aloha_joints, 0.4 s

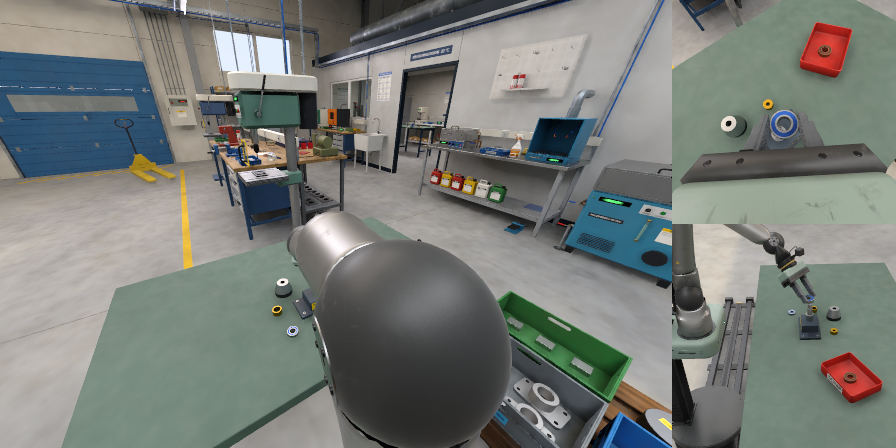R joints 77 -5 65 121 -33 26 -128, 513 -150 152, 54 -42 -73, -61 -79 1, 40. Torso joints 406. Camera 11 102 568, 76 -46 -45, -52 -85 0
[1.340, -0.085, 1.129, 2.111, -0.577, 0.451, -2.230, 0.37, 0.406]

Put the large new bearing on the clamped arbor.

[1.339, -0.070, 1.167, 2.119, -0.634, 0.437, -2.166, 0.00, 0.406]
